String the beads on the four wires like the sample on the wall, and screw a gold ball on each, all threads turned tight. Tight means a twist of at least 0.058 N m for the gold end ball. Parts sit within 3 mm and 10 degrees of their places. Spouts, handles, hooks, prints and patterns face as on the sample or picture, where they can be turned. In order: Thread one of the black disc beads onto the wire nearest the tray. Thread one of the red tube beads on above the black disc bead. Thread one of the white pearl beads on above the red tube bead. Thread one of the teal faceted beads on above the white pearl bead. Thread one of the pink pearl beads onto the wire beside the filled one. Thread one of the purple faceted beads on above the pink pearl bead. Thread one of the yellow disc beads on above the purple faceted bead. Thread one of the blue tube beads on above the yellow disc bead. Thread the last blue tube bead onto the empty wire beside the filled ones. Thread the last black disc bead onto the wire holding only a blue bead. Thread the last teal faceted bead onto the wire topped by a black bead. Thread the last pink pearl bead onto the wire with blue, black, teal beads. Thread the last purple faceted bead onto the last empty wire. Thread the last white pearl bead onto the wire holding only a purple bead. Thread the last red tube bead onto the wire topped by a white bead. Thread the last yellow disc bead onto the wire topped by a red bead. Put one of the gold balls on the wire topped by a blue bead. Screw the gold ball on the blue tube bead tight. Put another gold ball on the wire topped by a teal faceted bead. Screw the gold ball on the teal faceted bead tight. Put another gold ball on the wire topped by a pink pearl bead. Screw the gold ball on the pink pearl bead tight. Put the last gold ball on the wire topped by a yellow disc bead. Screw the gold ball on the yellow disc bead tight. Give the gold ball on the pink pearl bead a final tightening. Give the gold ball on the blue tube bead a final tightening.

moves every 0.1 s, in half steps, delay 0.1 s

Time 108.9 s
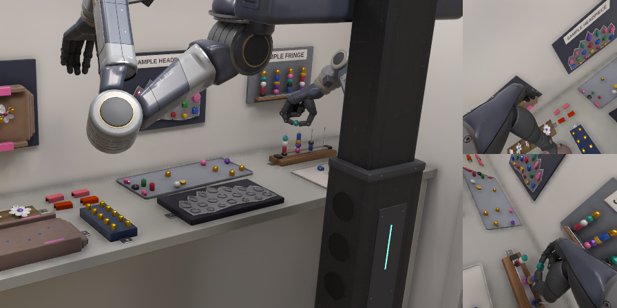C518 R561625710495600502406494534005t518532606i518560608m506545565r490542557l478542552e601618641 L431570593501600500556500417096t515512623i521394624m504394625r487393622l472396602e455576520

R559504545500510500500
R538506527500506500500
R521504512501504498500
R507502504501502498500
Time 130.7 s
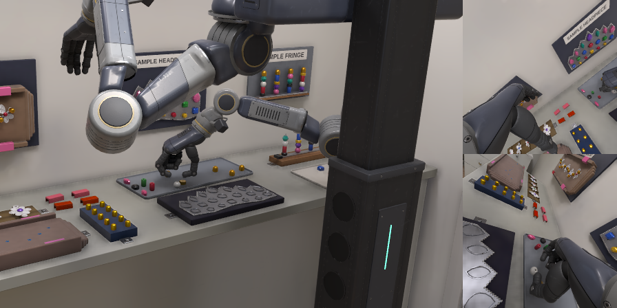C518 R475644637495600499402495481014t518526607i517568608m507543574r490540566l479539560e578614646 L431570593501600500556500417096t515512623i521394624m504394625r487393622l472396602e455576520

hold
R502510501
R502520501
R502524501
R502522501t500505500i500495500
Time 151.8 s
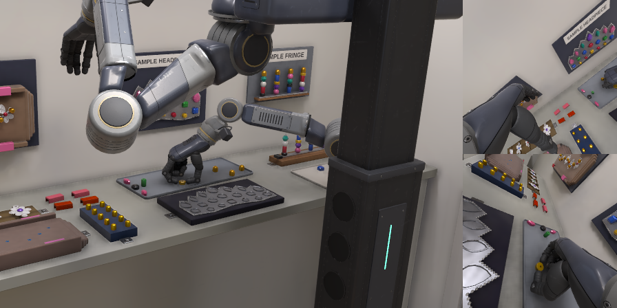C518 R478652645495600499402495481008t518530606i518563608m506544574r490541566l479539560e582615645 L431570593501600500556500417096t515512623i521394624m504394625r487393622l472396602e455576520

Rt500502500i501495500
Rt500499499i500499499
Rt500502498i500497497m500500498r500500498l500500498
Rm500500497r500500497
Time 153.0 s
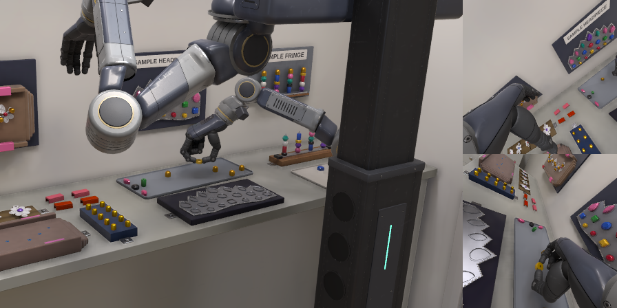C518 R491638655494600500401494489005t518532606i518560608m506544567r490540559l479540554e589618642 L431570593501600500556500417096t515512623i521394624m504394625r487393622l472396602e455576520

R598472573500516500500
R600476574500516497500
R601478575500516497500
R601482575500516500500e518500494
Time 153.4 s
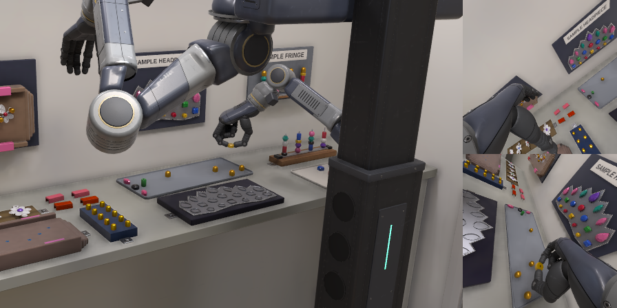C518 R513632672494600500400494501005t518532606i518560608m506545565r490541558l478540553e596620635 L431570593501600500556500417096t515512623i521394624m504394625r487393622l472396602e455576520

R601484575500516500500
R603486577498516499500
R601488575498516499500
R601490575501516498500
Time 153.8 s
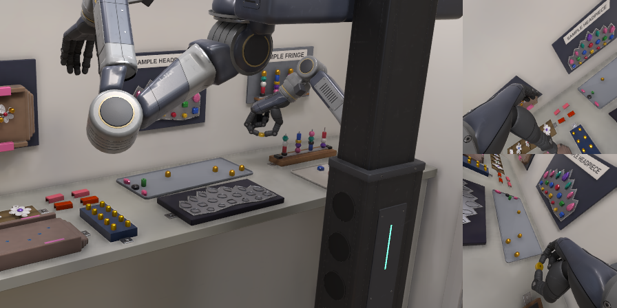C518 R535628689494600501401494513005t518532606i518560608m506545565r490541557l478541552e599620635 L431570593501600500556500417096t515512623i521394624m504394625r487393622l472396602e455576520

R601490575501516498500
R601490575500516500500
R601494575500518500500
R600496574500518500500
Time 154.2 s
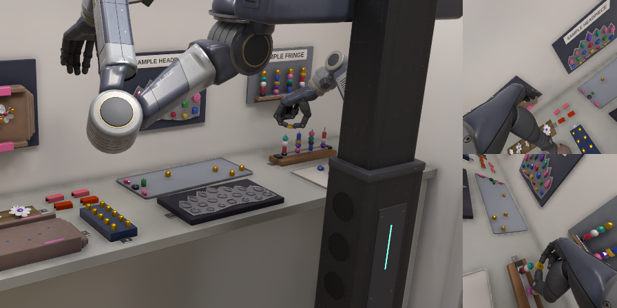C518 R557626706494600501403494525005t518532606i518560608m506545565r490541557l478541552e602618641 L431570593501600500556500417096t515512623i521394624m504394625r487393622l472396602e455576520

R597498571500516497500
R585500564501514498500
R568502550500512500500
R545504530
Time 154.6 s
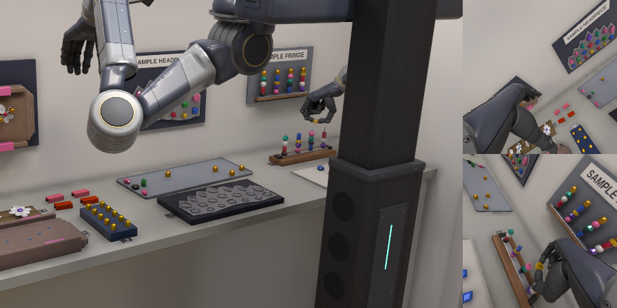C518 R577626722494600502407494537005t518532606i518560608m506545565r490541557l478541552e607615649 L431570593501600500556500417096t515512623i521394624m504394625r487393622l472396602e455576520

R524506515501504498500
R509504505
hold
hold
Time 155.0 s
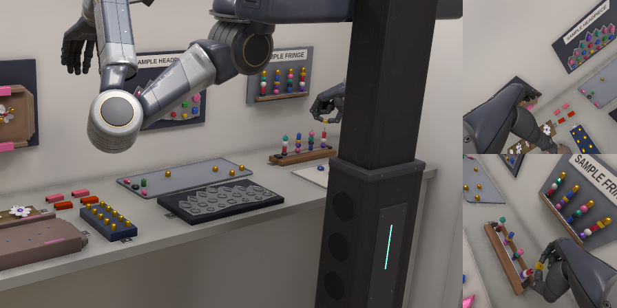C518 R584627727495600502409494541005t518532606i518560608m506545565r490541557l478541552e608613652 L431570593501600500556500417096t515512623i521394624m504394625r487393622l472396602e455576520

hold
hold
R501508498
R501516498
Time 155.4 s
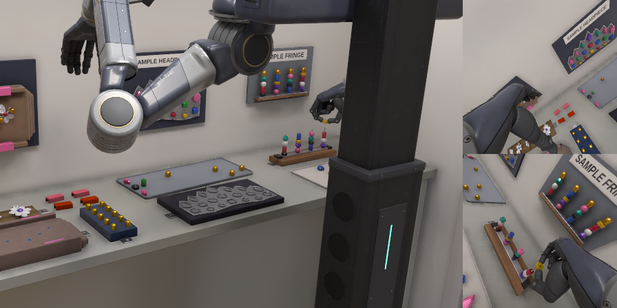C518 R583627727495600502409495541005t518532606i518560608m506545565r490541557l478541552e608613652 L431570593501600500556500417096t515512623i521394624m504394625r487393622l472396602e455576520

R501520498
R501522498
R501520498e505502491
R501516498t501501499i500497499r500501500
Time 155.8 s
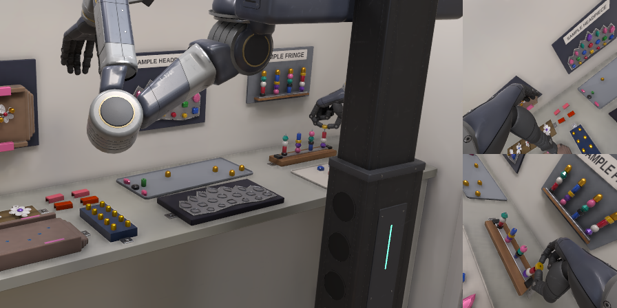C518 R583632727495600502409495541005t518532606i518560608m506545565r490541557l478541552e608614650 L431570593501600500556500417096t515512623i521394624m504394625r487393622l472396602e455576520

R501510498i500499500
R503506500t500499500i500501500r500499500
Rt499498500i500502499r500499500
Rt499496501i500503499
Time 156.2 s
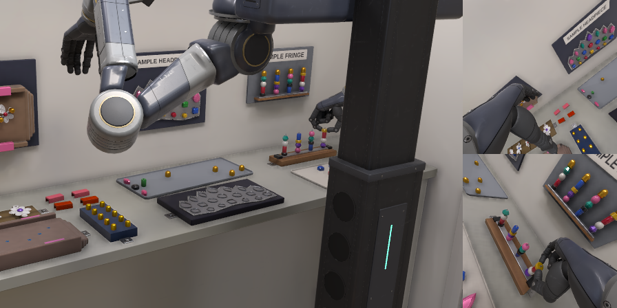C518 R584634727495600502409495541006t518532606i518561609m506545565r491541558l478541552e608614649 L431570593501600500556500417096t515512623i521394624m504394625r487393622l472396602e455576520

Rt500495501i500504500
Rt499495500i499506500m500499504r500500502l500500503
Rt500497499i499504500m500499507r500499506l500499503
Rt500500499i500501500m500499507
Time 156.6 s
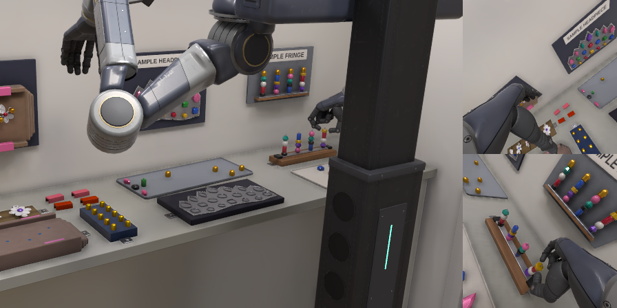C518 R584634727495600502409495541014t517526607i518567608m506544567r491541559l478540554e608614649 L431570593501600500556500417096t515512623i521394624m504394625r487393622l472396602e455576520

R498486496500498500500m500500505l500500502
R494472492500496500500i500499500m500500503r500500502l500500502
R471470475500490500500r500500502
R445476453500482500500l500500502
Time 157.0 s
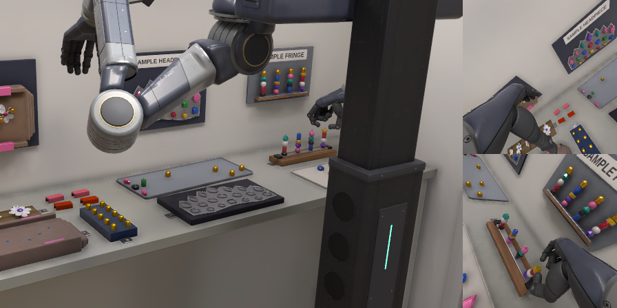C518 R582630726495600502408495539013t517527606i518567608m506543573r491540564l478540557e609614650 L431570593501600500556500417096t515512623i521394624m504394625r487393622l472396602e455576520

R426486435500474500500m500500501r499500502l501499503
R416494426500470500500
R411498425500470500500
R411500425499470502500
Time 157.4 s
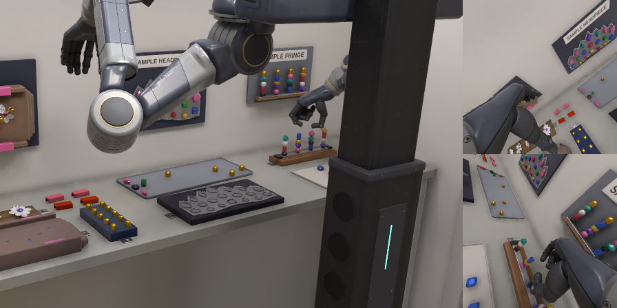C518 R565628711495600502402495519013t517527606i517567608m506543574r490540566l479539560e605616645 L431570593501600500556500417096t515512623i521394624m504394625r487393622l472396602e455576520

R413504424499468502500
R414508425499468502500
R414510425499470502500
R414514425500470500500
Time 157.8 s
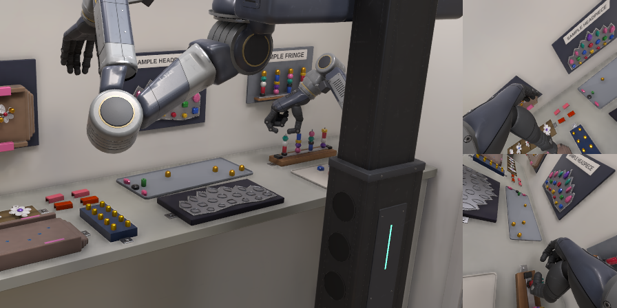C518 R545629694495600500400495495013t517527606i517567608m506543574r490540566l479539560e601618640 L431570593501600500556500417096t515512623i521394624m504394625r487393622l472396602e455576520

R414518425502470501500
R415520428500470503500
R416526429499470502500
R420532430500472500500
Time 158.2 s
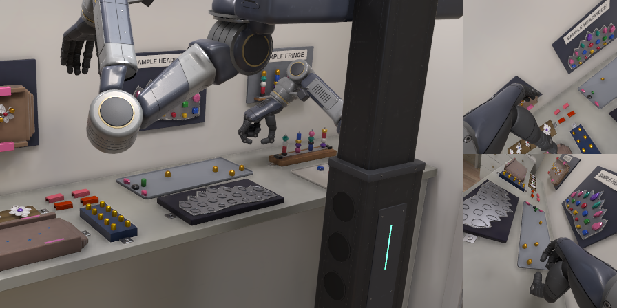C518 R525633678495600499404495472013t517527606i517567608m506543574r490540566l479539560e598619639 L431570593501600500556500417096t515512623i521394624m504394625r487393622l472396602e455576520

R434538442500476500500e492498512
R451542456500482503500
R474536475500490503500
R491524489
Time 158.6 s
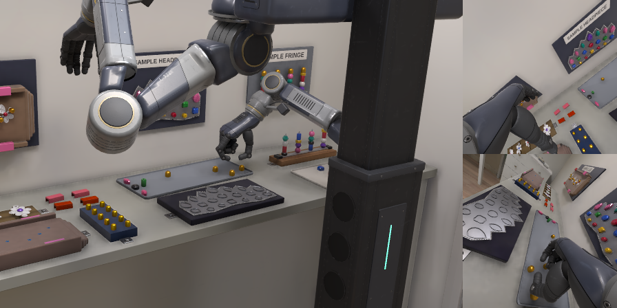C518 R512642666496600498410495456013t517527606i517567608m506543574r490540566l479539560e595618641 L431570593501600500556500417096t515512623i521394624m504394625r487393622l472396602e455576520

R500512497
R503504500
hold
hold
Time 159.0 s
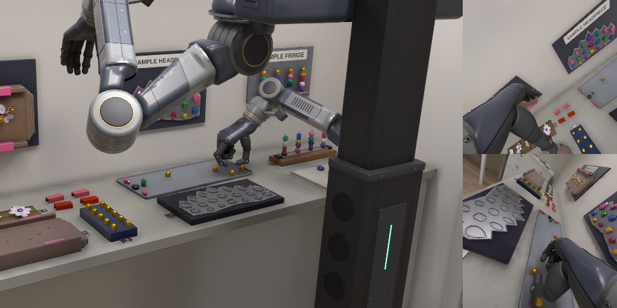C518 R511645665495600498410495456013t517527606i517567608m506543574r490540566l479539560e595619640 L431570593501600500556500417096t515512623i521394624m504394625r487393622l472396602e455576520

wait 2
R503510503
R503520503
R503524503
R502522501t500504500i500496500
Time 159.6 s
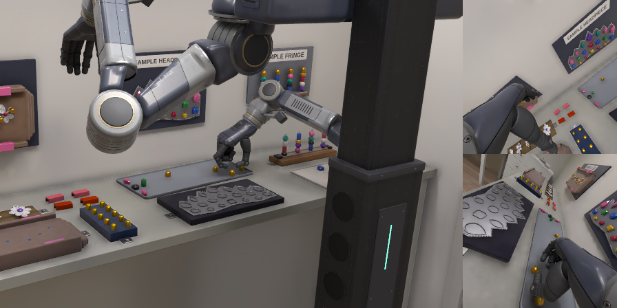C518 R511647665495600498410495456013t517527606i517567608m506543574r490540566l479539560e596619639 L431570593501600500556500417096t515512623i521394624m504394625r487393622l472396602e455576520

R503516500t500505500i501495500
R504508498i501495500
R503502500i501495500
Ri500495500
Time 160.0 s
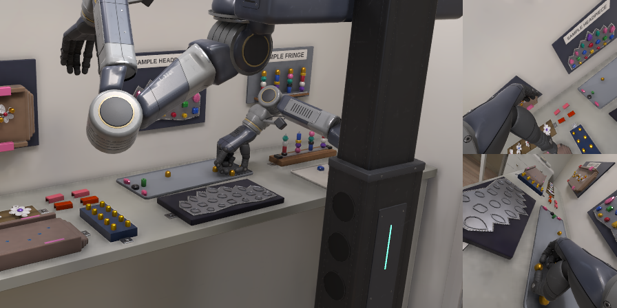C518 R511651666495600498410495456007t517531606i518562608m506543574r490540566l479539560e596619638 L431570593501600500556500417096t515512623i521394624m504394625r487393622l472396602e455576520

Rt500502500i500495500
Rt500499500i500499499
Rt501502499i501498498m500500497r500500498l500501498
Rt501502498r500500497l501500497
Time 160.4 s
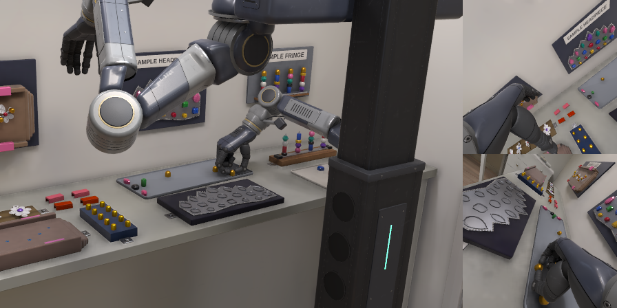C518 R511651666495600498410495456005t517531606i518559609m506543574r490540566l479539560e596619638 L431570593501600500556500417096t515512623i521394624m504394625r487393622l472396602e455576520

R503498500t501504498i501496498m500500497
R503482500t500503499m500500497r500500497l501500497
R507460504m500500497r500500497
R527438520m500500497l500500498
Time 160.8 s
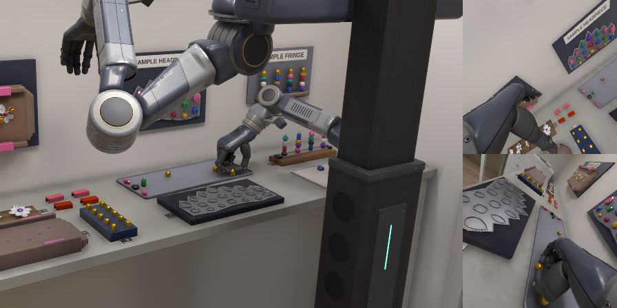C518 R511649666495600498410495456004t518533606i519559607m506543571r490540563l479539557e596619638 L431570593501600500556500417096t515512623i521394624m504394625r487393622l472396602e455576520

R547426540m500500497r500500497l500500498
R566430556
R577444567i500496499m500500497r500501498l500501498
R583456573
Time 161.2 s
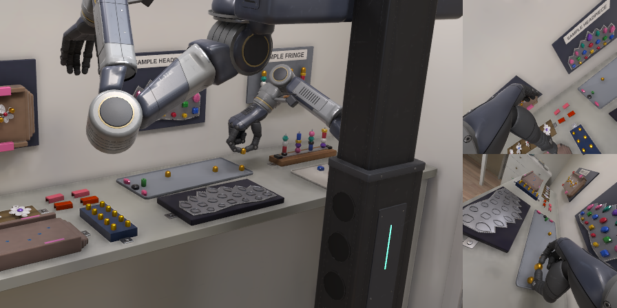C518 R520635674495600498410495456003t518533606i519559607m506544567r490539560l479539554e596617644 L431570593501600500556500417096t515512623i521394624m504394625r487393622l472396602e455576520

R586466575
R587472576m500501499r500501499l500501499
R589478575e528478545
R587484574e544472550
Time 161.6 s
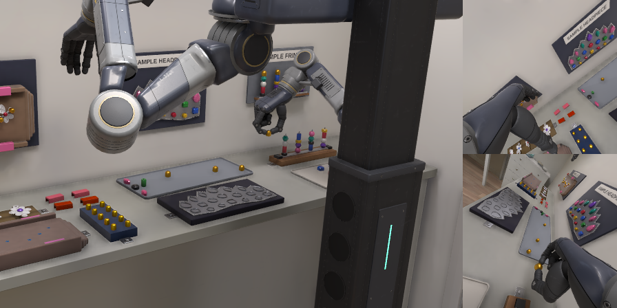C518 R538627691495600498410494456004t518533606i518559608m506544565r490540559l478540553e600614652 L431570593501600500556500417096t515512623i521394624m504394625r487393622l472396602e455576520

R583488573r500501499e561462552
R573494562e563460543
R556502548e552466531
R535506530e534478518
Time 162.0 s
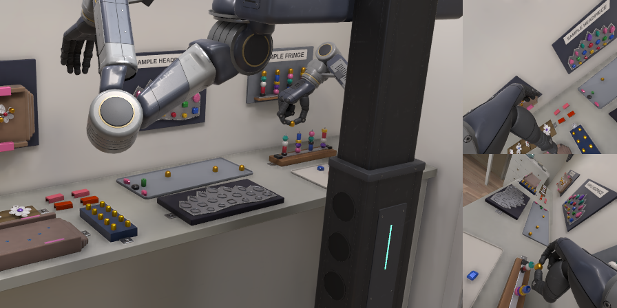C518 R556624707495600498410495456004t518533606i518559608m506544564r490542558l478541552e611607662 L431570593501600500556500417096t515512623i521394624m504394625r487393622l472396602e455576520

R518506513e519488508
R506504502
hold
hold
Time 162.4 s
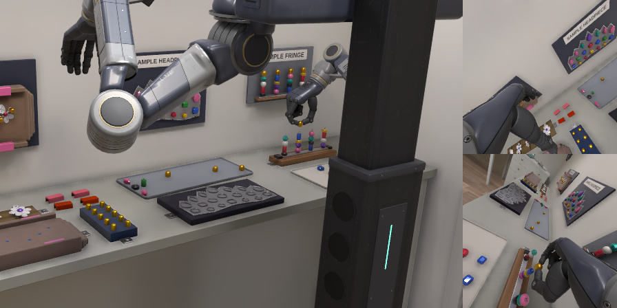C518 R561625711495600498410495456004t518533606i518559608m506544564r490542558l478541552e617604664 L431570593501600500556500417096t515512623i521394624m504394625r487393622l472396602e455576520

hold
hold
R501510498t499503498i501495498r500501499
R500522500m500500499
R500524500l500501499
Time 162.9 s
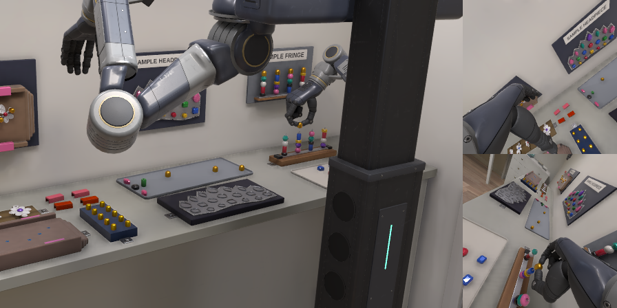C518 R561627711495600498410495456004t518533606i518559608m506544564r490542557l478541552e617604664 L431570593501600500556500417096t515512623i521394624m504394625r487393622l472396602e455576520

R501520498500506500500t500504498
R504510498500532500500
R503504500500564500500
R503502500500590500500
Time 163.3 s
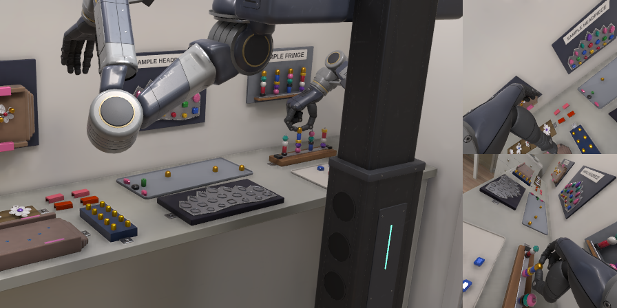C518 R561630711495600499404495472003t517533606i518559608m506544563r490543557l478542551e616607660 L431570593501600500556500417096t515512623i521394624m504394625r487393622l472396602e455576520

R504502498500608500500
R503502497500616500500
R503502497500618500500
R503502497500616500500
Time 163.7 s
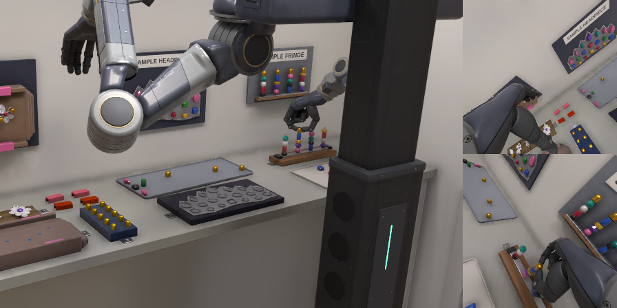C518 R562631711496600502414495551003t517533606i518559608m506544563r490543557l478542551e610618639 L431570593501600500556500417096t515512623i521394624m504394625r487393622l472396602e455576520

R503502497500612500500
R501502496500606500500
R501502496500602500500
R501502496500600500500
